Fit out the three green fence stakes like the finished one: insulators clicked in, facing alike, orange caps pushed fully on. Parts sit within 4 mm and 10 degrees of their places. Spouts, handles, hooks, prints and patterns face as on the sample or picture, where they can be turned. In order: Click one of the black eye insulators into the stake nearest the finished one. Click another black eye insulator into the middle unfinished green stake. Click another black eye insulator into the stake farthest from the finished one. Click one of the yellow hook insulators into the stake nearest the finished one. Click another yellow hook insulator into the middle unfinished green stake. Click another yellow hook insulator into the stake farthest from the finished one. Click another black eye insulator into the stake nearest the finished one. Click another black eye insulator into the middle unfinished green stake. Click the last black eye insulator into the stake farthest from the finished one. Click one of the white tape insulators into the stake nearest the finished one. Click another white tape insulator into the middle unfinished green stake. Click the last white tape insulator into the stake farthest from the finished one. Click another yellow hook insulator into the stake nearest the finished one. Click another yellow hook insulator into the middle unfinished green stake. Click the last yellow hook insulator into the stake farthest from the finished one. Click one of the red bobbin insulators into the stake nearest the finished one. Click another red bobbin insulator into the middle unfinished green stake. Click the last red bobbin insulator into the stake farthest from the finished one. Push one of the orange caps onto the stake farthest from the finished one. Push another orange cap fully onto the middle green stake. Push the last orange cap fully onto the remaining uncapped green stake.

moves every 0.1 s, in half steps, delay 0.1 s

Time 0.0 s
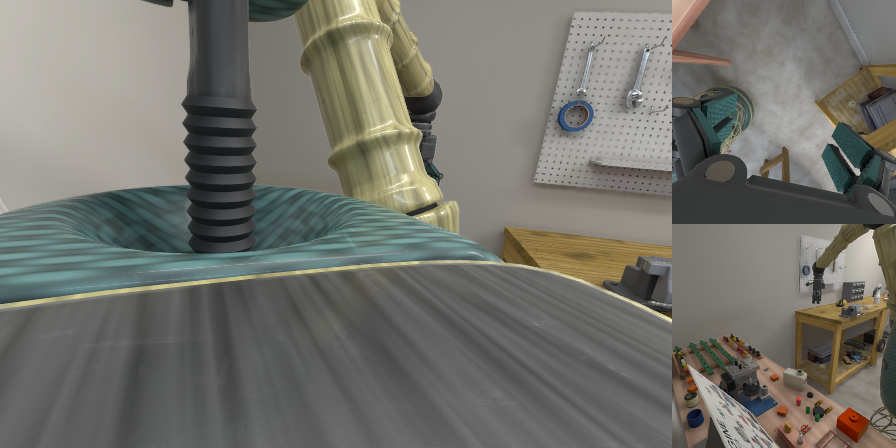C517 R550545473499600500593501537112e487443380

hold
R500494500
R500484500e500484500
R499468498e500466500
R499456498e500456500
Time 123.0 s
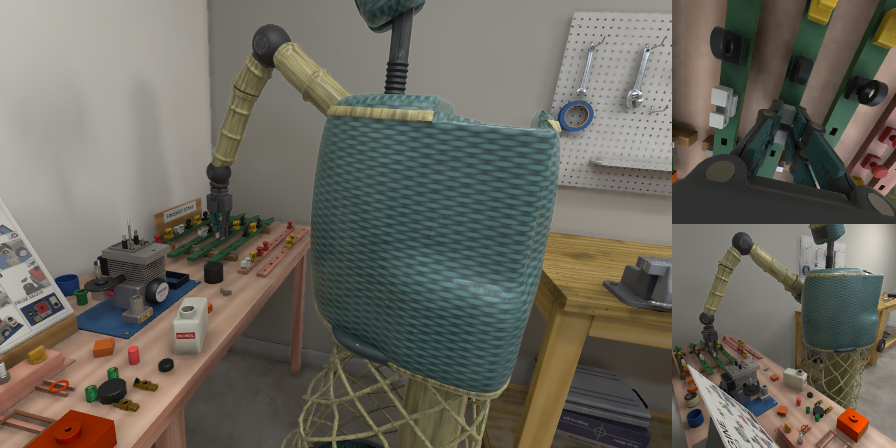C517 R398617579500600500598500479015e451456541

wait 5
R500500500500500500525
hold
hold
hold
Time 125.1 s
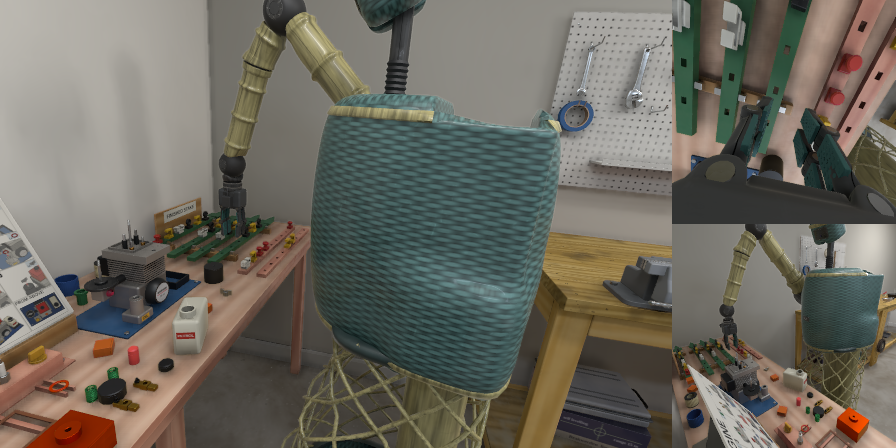C517 R419604550499600501598501479040e462437524

R557506419
R555522425
R547540438
R528556463
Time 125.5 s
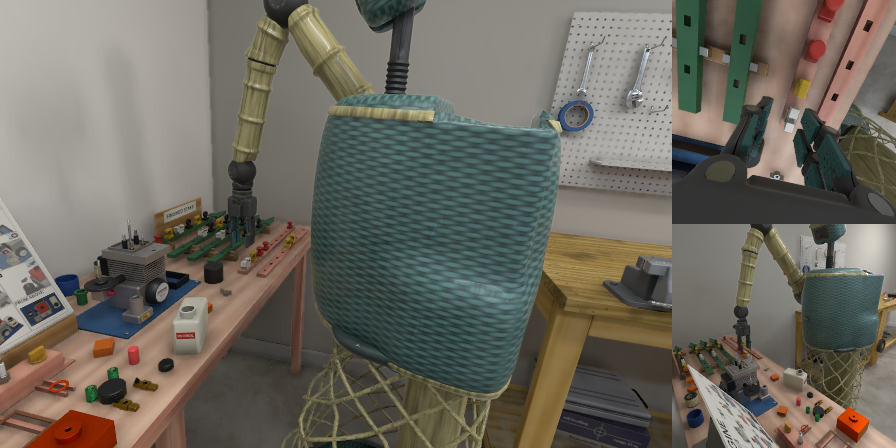C517 R431607533499600501598501479040e463434515

R510562486
R503554497
R500540500
R499522498
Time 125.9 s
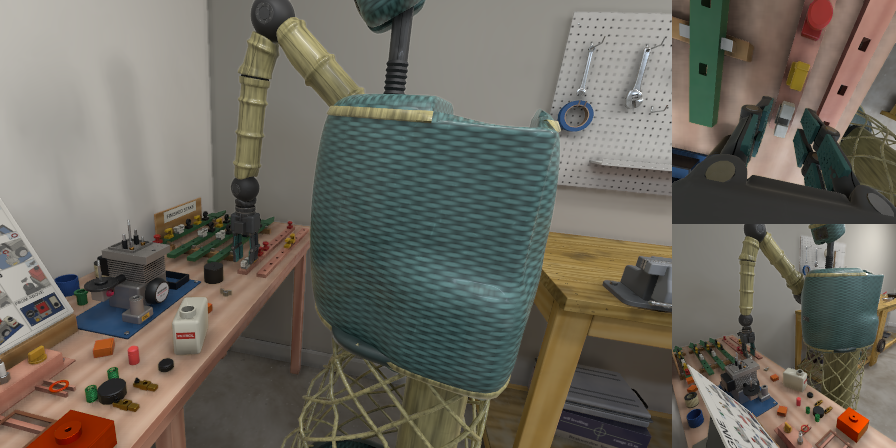C517 R433619530500600500598500479040e455442518

R499510498
R500504500
hold
R500500500
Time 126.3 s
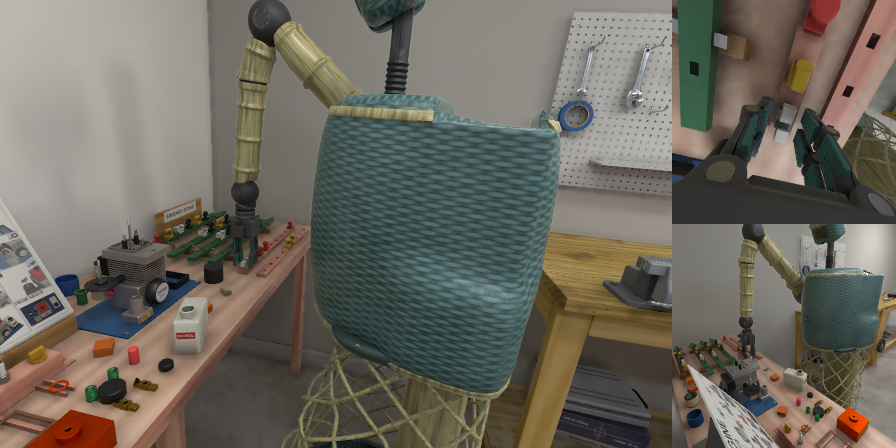C517 R433622530500600500598500479040e453445520

hold
hold
R500500500500500500460
hold
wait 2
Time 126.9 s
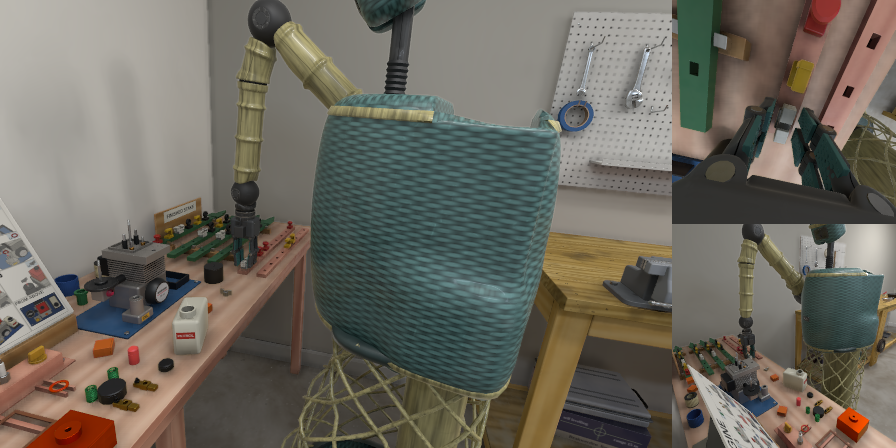C517 R433622530500600500598500479024e453445520

hold
R500486500
R500464500
R501438502
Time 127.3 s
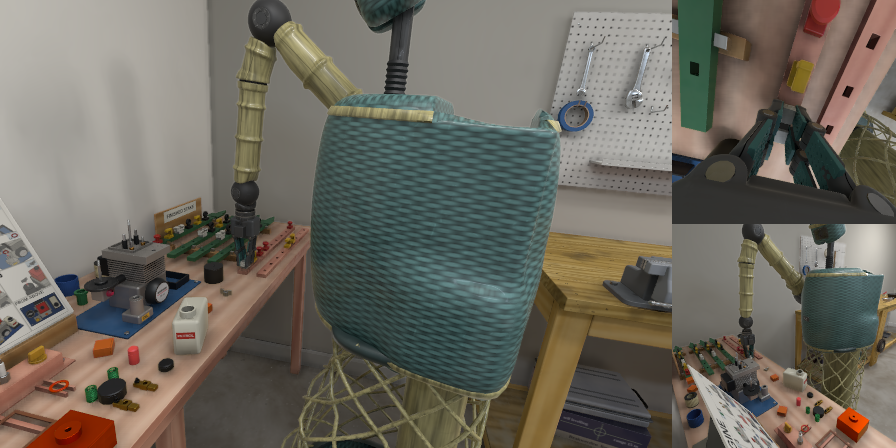C517 R433621530500600500598500479015e453444520

R498418507
R491418528e561444486
R479436556e546464512
R468462580e524488534
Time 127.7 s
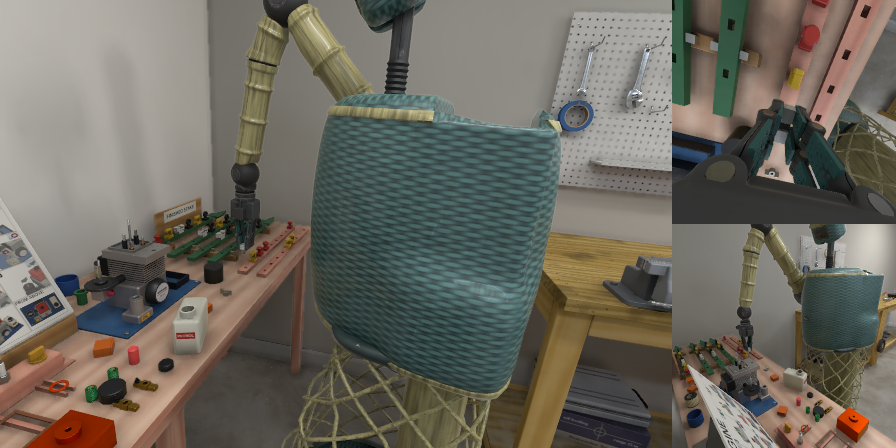C517 R432605533499600500598501479015e465433515

R462482593e505506545
R462496595e494516551
R464498592e492520551
R464504592
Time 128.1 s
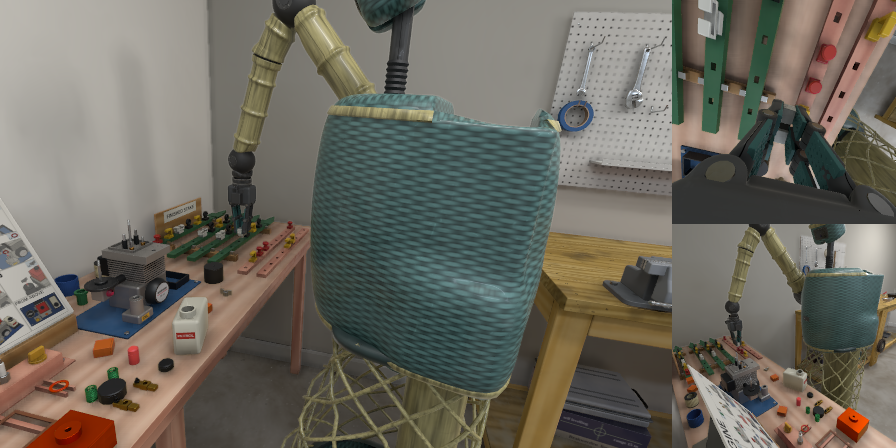C517 R425600552500600499598500479015e468432525

R464510592
R471524575
R478540554
R489546529
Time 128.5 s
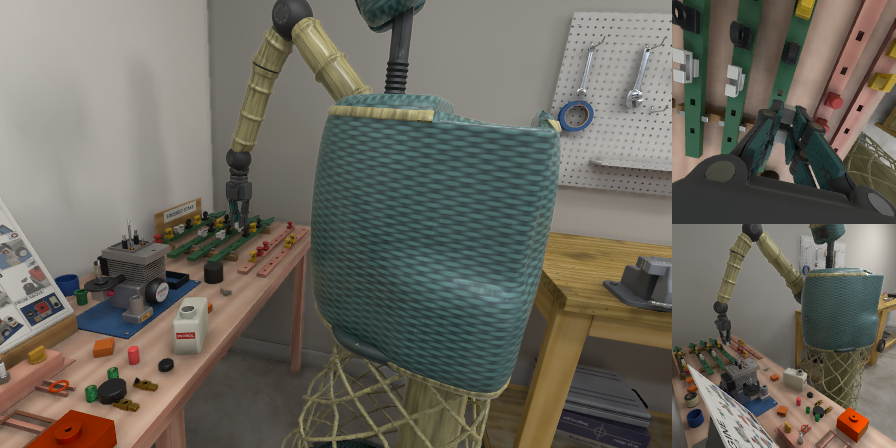C517 R418602569500600499598500479015e465439537

R495542510
R500530500
R501516497
R499506498
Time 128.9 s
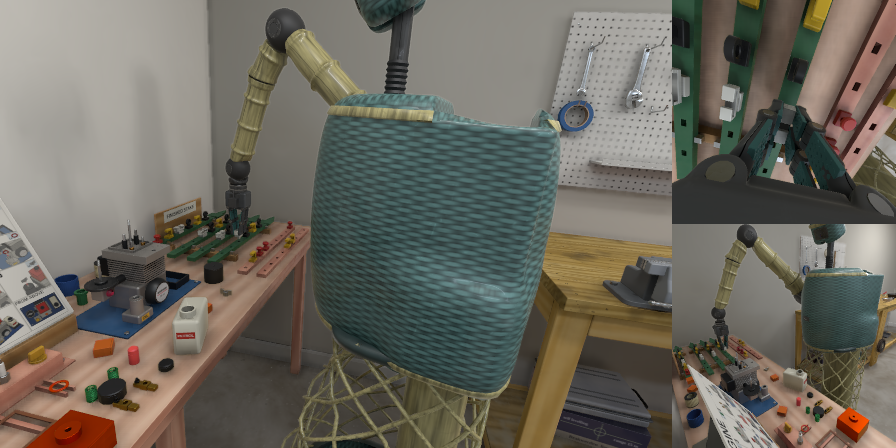C517 R416612575500600500598500479015e460446542

hold
R499502498
hold
hold
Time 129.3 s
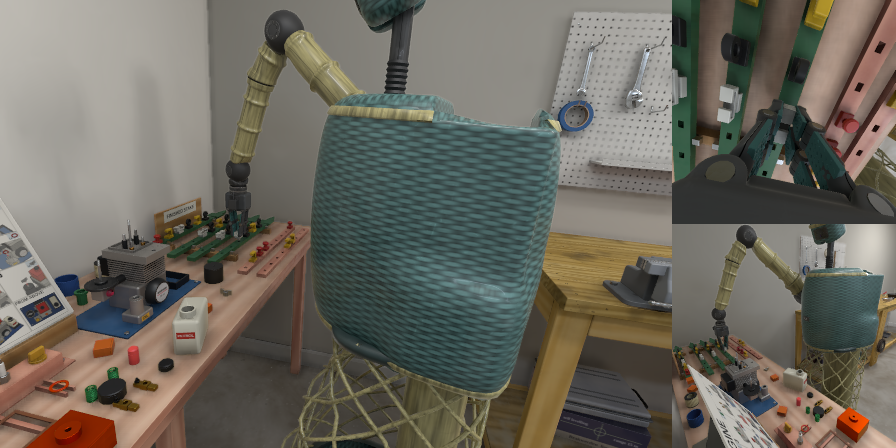C517 R416613575500600500598500479015e459447542

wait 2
R501504497
R501508497
R500512500500500500509
R500514500
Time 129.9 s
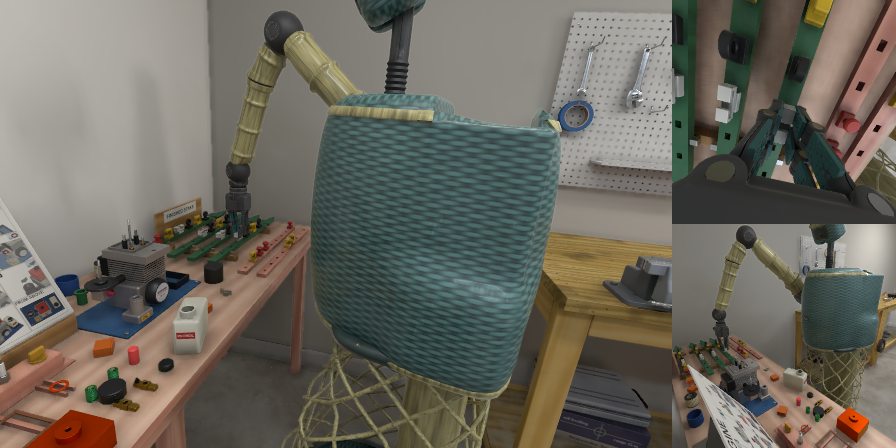C517 R416613575500600500598500479015e459447542

R499516498
R499510498
hold
hold
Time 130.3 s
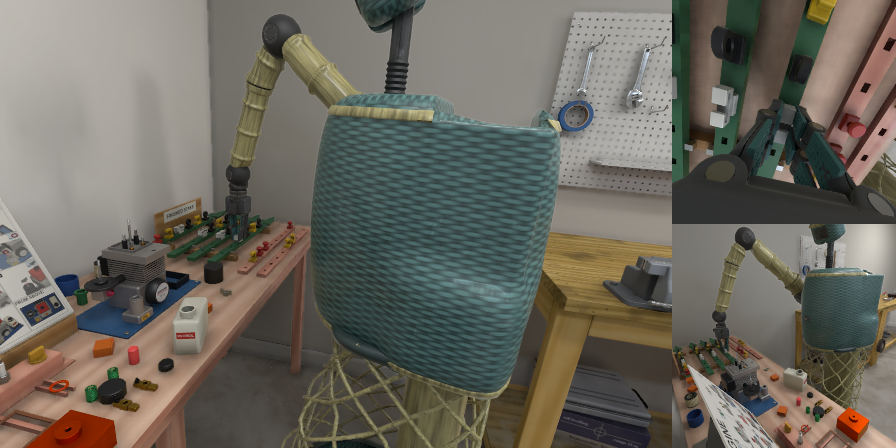C517 R416616575500600500598500479015e457449543

R500514500
R500524500
R500534500
R500544500
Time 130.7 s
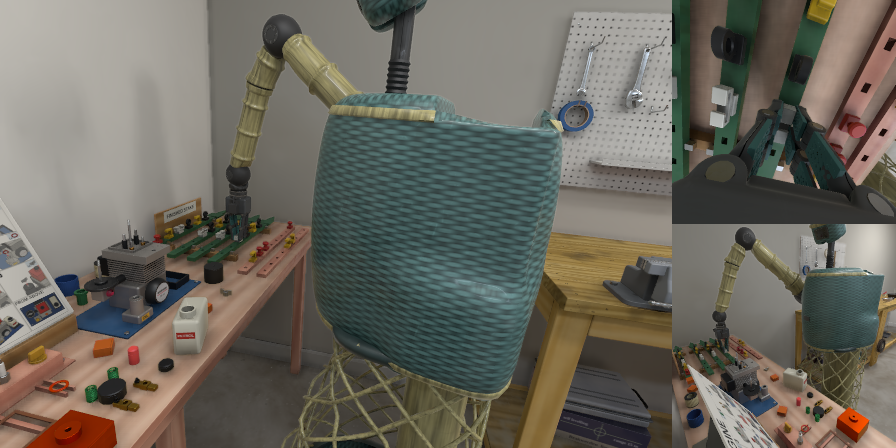C517 R416616575500600500598501479015e457449543

R499544498
R499542498
R499522498
R501504497
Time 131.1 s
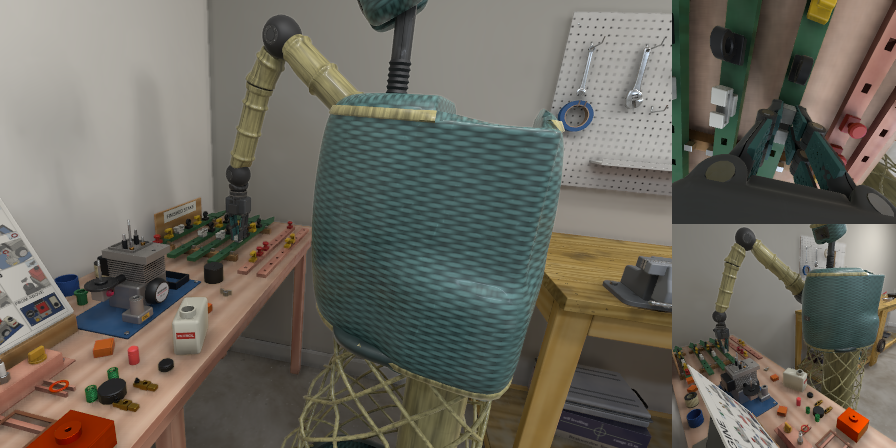C517 R416617575500600500598501479015e457450544

R501500497
hold
R499500498
hold
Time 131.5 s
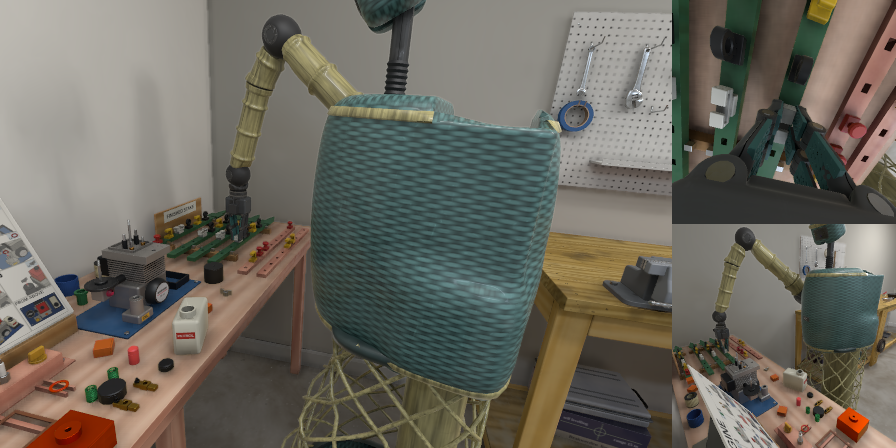C517 R416617575500600500598500479015e457449543

R499500498500498500490
R499498498
R499496498
hold
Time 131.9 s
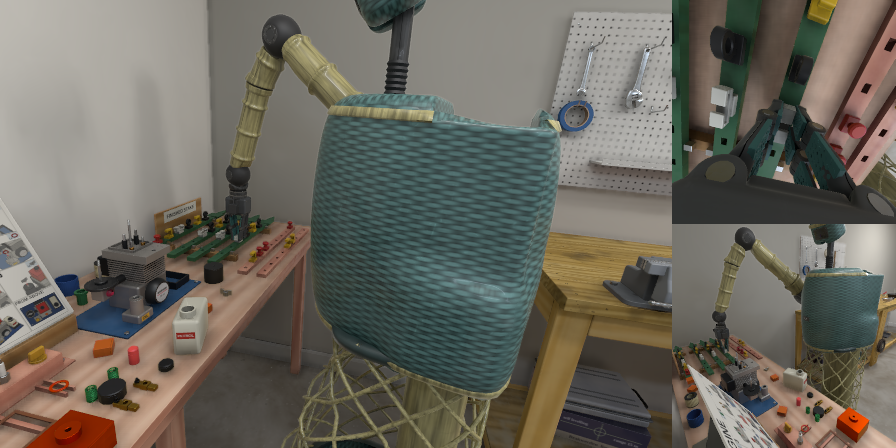C517 R416617575500600500598500479015e457449543

hold
R499498498500500500500
hold
hold
hold
R500500500
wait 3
R499500498500500500525
hold
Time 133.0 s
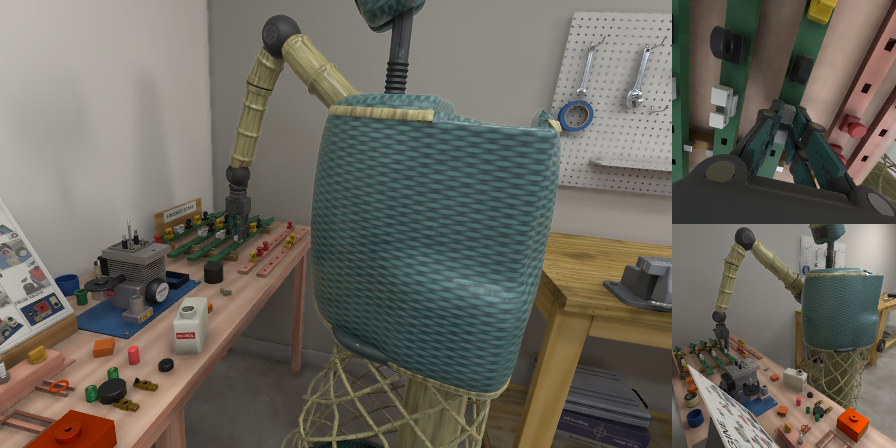C517 R416617575500600500598500479015e457449543

hold
R500500500
R500494500
R502474499
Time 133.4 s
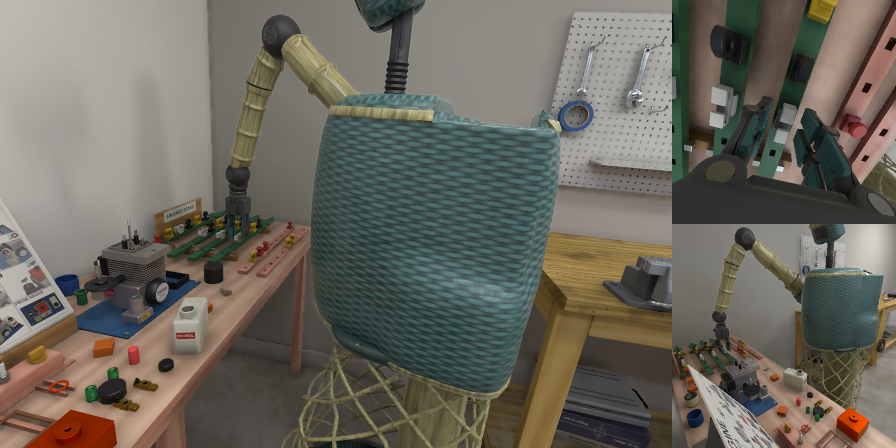C517 R416617575500600500598500479040e457449543

R504454494
R515444476
R530448456
R542468437
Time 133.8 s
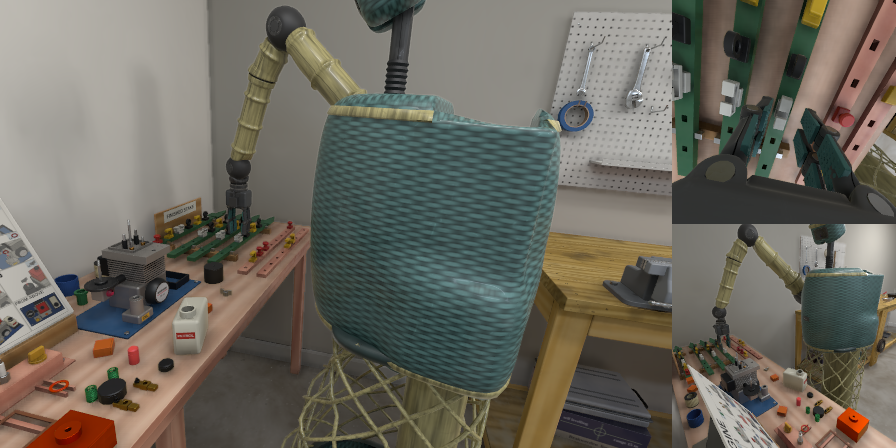C517 R418608573500600500598500479040e462443539

R550488424
R553500419
R553508419
R550524424
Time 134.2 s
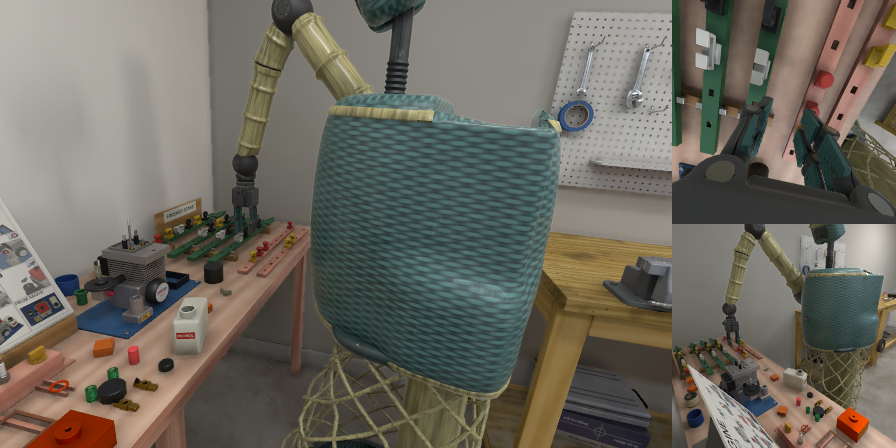C517 R428604557499600500598501479040e466435530

R542542437
R524556464
R508562487
R499554498
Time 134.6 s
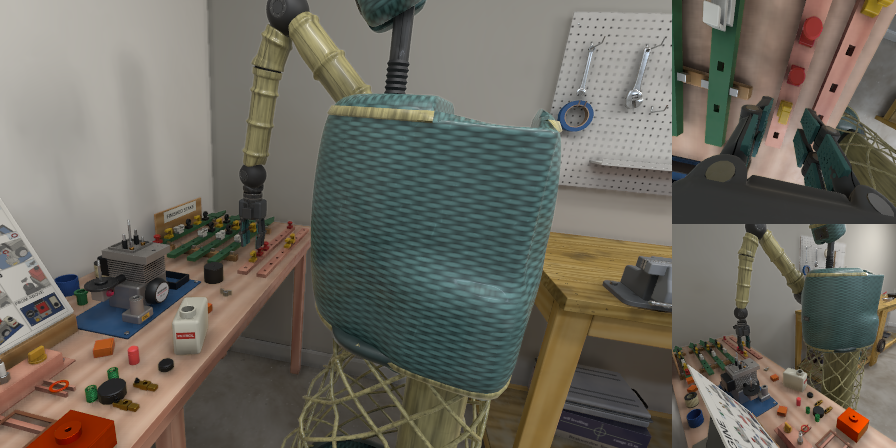C517 R436612544500600500598500479040e462438527

R500538500
R502520499
R499510498
R500504500
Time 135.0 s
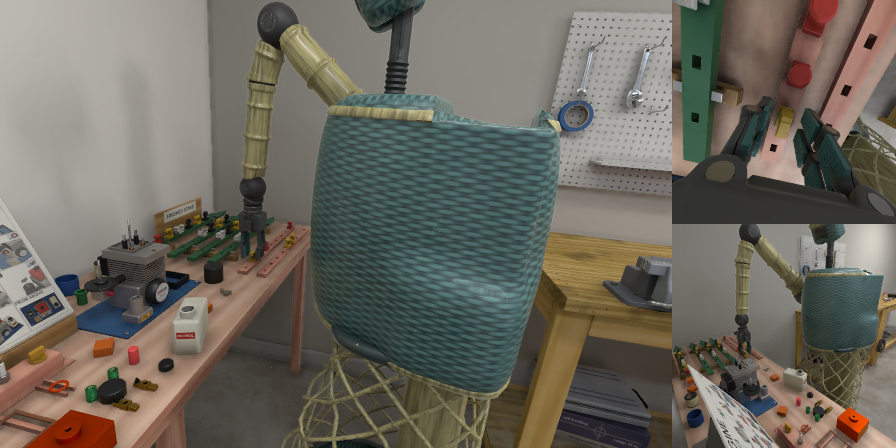C517 R437621544500600500598500479040e456445531

R500502500
hold
hold
R500500500500500500460
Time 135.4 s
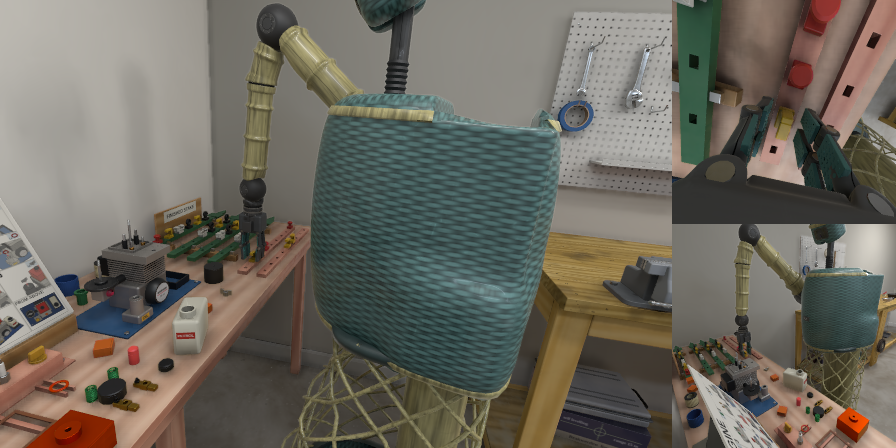C517 R436622544500600500598500479040e456445532

hold
hold
hold
hold
